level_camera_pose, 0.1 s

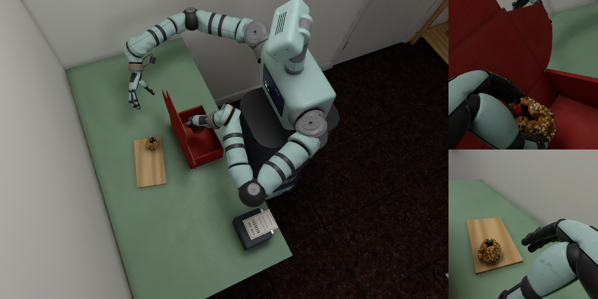R -256 1076 718, 46 81 -36, -57 -4 -82, 78, tips 13 -6 105, 18 85 105, 3 85 105. L -35 1090 616, -11 97 24, 99 10 2, 43, tips 13 -10 104, 18 -66 105, 3 -66 105. Base. Camera 1225, 6 91 42, 100 -7 0
R436769429546581464443496418078t500500500i500500500m500500500 L491773404489597524599510502043t500500500i500500500m500500500 B500500500

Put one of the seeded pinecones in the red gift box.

R434776417550578462448493415078 L488779410489597524599510504028t501486498i500509499m500506499
